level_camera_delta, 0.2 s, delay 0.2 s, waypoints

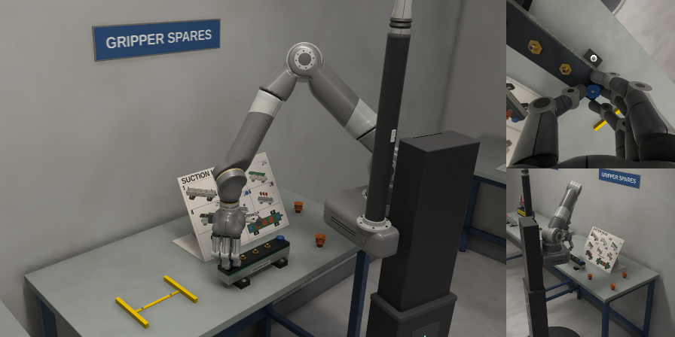R -47 857 1385, 1 100 0, -17 0 -99, 21, tips 0 -19 174, 30 8 173, 0 26 178, -30 7 173. Base. Camera 1799, 1 37 93, 100 -3 0

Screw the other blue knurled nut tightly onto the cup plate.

R498499497500600500486t500523490i500499500m500475492r500497500 B500500500
